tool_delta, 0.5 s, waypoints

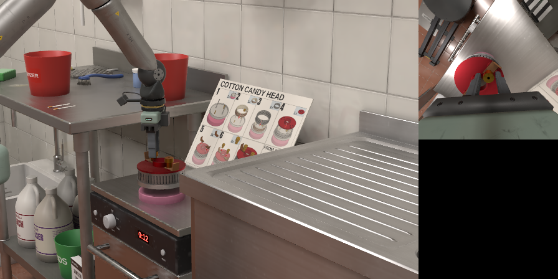R -158 537 1881, 0 100 0, 12 0 99, 33. Base. Camera 661, 0 26 97, 100 1 0

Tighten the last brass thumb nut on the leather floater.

R500500500500500478500 B500500500
